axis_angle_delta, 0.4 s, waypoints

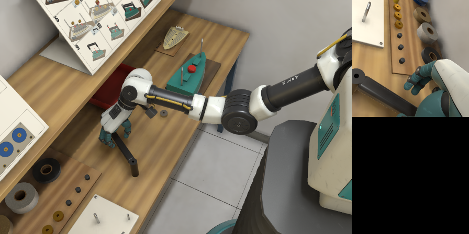R 592 -118 102, -1 0 -100, 64 77 0, 38, tips 15 20 124, 24 74 126, 6 74 125, -10 40 66, -21 39 59. Base. Camera 246 435 1035, 16 -59 -79, -96 -28 1

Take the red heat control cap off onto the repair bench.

position: -5.6 -13.7 3.0; rotation: -0.03 -0.01 -1.00 20.4; gripper: 4.6; thumb: 0.0 -0.4 0.0; index: 0.0 0.4 -0.1; middle: 0.0 0.4 0.0; ring: 0.0 0.0 0.0; little: 0.0 0.0 -0.1
base: 0.0 0.0 0.0
